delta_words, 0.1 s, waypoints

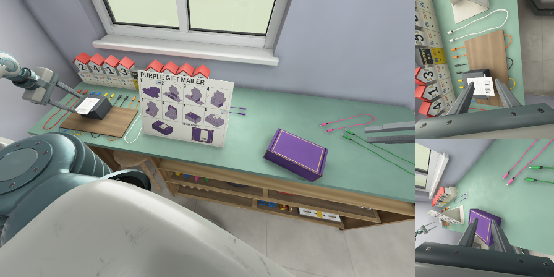R 590 459 342, -63 67 40, 56 74 -36, 40. L -602 493 547, 9 92 38, -18 39 -90, 62. Base. Head 31 54. Camera 1451, 0 81 58, 100 0 0

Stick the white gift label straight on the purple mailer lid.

R right 0 tipaway 0 L left 40 down 20 away 8 tipaway 2 ccw 1 B500500500 E498500
